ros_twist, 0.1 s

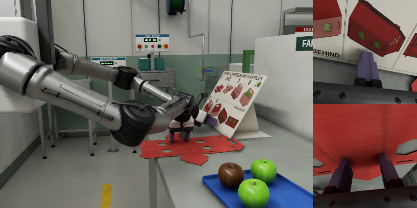R 573 79 871, -1 37 -93, -100 -3 0, 50. L 776 233 890, 89 8 -45, 9 -100 0, 0. Base. Camera 337 -967 1209, 14 97 -18, 99 -14 -2

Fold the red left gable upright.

right_twist: {linear: {x: -0.007, y: 0.008, z: -0.011}, angular: {x: 0.00, y: 0.00, z: 0.00}}
right_gripper: {position: 0.050}
left_twist: {linear: {x: 0.024, y: 0.004, z: -0.002}, angular: {x: 0.00, y: 0.00, z: 0.00}}
left_gripper: {position: 0.000}
cmd_vel: {linear: {x: 0.000, y: 0.000}, angular: {z: 0.00}}
